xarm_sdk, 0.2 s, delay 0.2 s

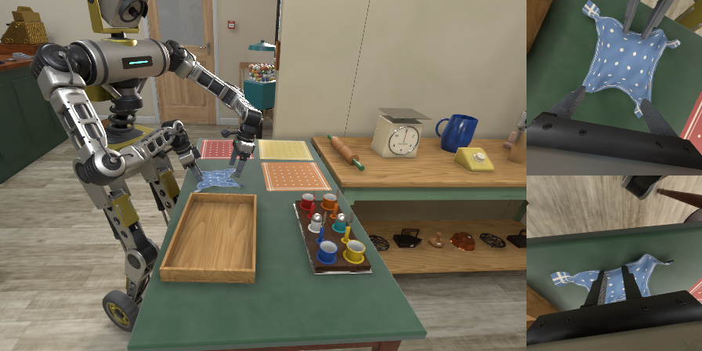R 267 74 16, 29 24 -93, -64 77 0, 27. L 378 155 47, -23 -21 -95, -68 73 0, 97. Base. Camera 909 -700 543, -38 80 -46, 89 45 4
right.set_servo_cartesian([267.3, 73.6, 15.6, 179.9, 22.2, -140.1])
right.set_gripper_position(206)
left.set_servo_cartesian([377.5, 155.3, 46.5, 179.8, -17.8, -137.0])
left.set_gripper_position(753)
base.move(0.0, 0.0, 0.0)

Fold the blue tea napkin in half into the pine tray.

right.set_servo_cartesian([266.8, 72.2, 12.7, 180.2, 21.8, -139.9])
left.set_servo_cartesian([363.4, 147.7, 33.3, 180.1, -17.8, -137.6])
left.set_gripper_position(729)
base.move(0.1, -0.1, 0.0)
